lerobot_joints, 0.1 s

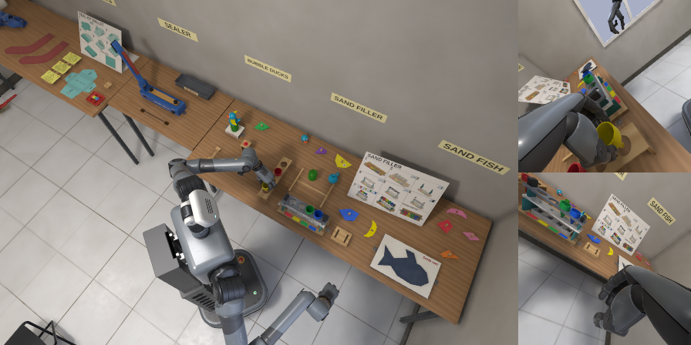R joints -23 52 2 126 52 -56 -3, 434 -358 151, -1 0 -100, 92 39 -1, 22, tips 17 27 123, 25 66 125, 6 66 125, -13 40 67. L joints -13 51 -6 125 68 -64 -34, 425 265 139, 0 -1 -100, -55 84 -1, 37, tips 16 -19 123, 26 -72 125, 6 -73 124, -14 -42 57. Torso joints 758. Base. Camera 140 -463 1798, 15 44 -89, 91 -41 -5
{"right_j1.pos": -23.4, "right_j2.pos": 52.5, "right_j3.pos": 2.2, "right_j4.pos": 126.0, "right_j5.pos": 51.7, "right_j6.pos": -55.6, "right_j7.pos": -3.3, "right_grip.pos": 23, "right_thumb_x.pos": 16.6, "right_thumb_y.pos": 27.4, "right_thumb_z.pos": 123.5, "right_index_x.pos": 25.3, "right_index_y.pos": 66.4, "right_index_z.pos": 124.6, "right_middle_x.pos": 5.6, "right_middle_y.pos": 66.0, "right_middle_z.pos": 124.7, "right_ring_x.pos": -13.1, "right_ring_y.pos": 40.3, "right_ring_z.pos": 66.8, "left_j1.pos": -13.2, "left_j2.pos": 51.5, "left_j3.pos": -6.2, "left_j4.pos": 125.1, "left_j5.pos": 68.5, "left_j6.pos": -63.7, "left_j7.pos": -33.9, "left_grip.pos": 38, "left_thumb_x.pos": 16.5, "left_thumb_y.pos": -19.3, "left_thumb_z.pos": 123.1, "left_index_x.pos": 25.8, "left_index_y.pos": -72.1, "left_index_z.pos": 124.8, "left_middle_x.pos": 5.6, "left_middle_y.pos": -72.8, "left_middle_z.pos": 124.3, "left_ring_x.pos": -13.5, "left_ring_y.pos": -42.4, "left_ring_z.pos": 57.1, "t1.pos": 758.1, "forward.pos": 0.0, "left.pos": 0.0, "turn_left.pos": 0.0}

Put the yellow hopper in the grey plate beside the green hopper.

{"right_j1.pos": -23.4, "right_j2.pos": 52.5, "right_j3.pos": 2.1, "right_j4.pos": 126.0, "right_j5.pos": 51.7, "right_j6.pos": -55.6, "right_j7.pos": -3.3, "right_grip.pos": 23, "right_thumb_x.pos": 16.6, "right_thumb_y.pos": 27.5, "right_thumb_z.pos": 123.5, "right_index_x.pos": 25.4, "right_index_y.pos": 66.4, "right_index_z.pos": 124.6, "right_middle_x.pos": 5.6, "right_middle_y.pos": 66.1, "right_middle_z.pos": 124.7, "right_ring_x.pos": -13.3, "right_ring_y.pos": 40.2, "right_ring_z.pos": 66.9, "left_j1.pos": -12.7, "left_j2.pos": 54.4, "left_j3.pos": -0.9, "left_j4.pos": 130.2, "left_j5.pos": 72.5, "left_j6.pos": -68.1, "left_j7.pos": -29.4, "left_grip.pos": 23, "left_thumb_x.pos": 17.5, "left_thumb_y.pos": -33.8, "left_thumb_z.pos": 120.4, "left_index_x.pos": 24.9, "left_index_y.pos": -63.5, "left_index_z.pos": 122.5, "left_middle_x.pos": 5.6, "left_middle_y.pos": -65.1, "left_middle_z.pos": 122.2, "left_ring_x.pos": -13.3, "left_ring_y.pos": -41.6, "left_ring_z.pos": 57.6, "t1.pos": 758.1, "forward.pos": 0.0, "left.pos": 0.0, "turn_left.pos": 0.0}
